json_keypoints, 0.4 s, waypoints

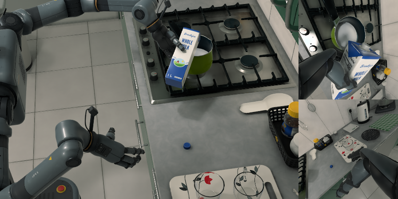R 469 -377 210, 43 68 -60, 64 -69 -33, 96, tips 17 -13 122, 29 106 124, 6 107 125, -18 107 121. L 739 47 198, 50 -84 -21, -21 -35 91, 62, tips 17 -7 124, 27 -86 125, 6 -85 124, -16 -84 121. Camera 426 -1386 1379, 9 71 -70, 99 -15 -3
{"right": {"points": [417.8, -458.0, 281.8, 432.0, -336.4, 229.0, 506.5, -416.8, 191.2], "thumb": [16.8, -12.7, 121.9], "index": [29.1, 105.9, 123.5], "middle": [5.6, 107.0, 124.6], "ring": [-18.0, 106.8, 121.1]}, "left": {"points": [679.2, 148.4, 223.4, 730.1, 32.9, 235.2, 747.3, 62.0, 160.4], "thumb": [17.1, -7.1, 123.8], "index": [27.1, -85.9, 124.7], "middle": [5.6, -85.4, 124.4], "ring": [-15.9, -84.2, 121.3]}}

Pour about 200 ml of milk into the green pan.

{"right": {"points": [417.6, -457.8, 281.9, 431.8, -336.2, 229.2, 506.3, -416.6, 191.3]}, "left": {"points": [680.8, 146.9, 210.6, 735.4, 37.5, 234.8, 739.5, 45.4, 168.3], "thumb": [21.9, -34.0, 120.8], "index": [26.1, -69.0, 122.8], "middle": [5.6, -77.5, 123.3], "ring": [-15.8, -79.8, 121.1]}}
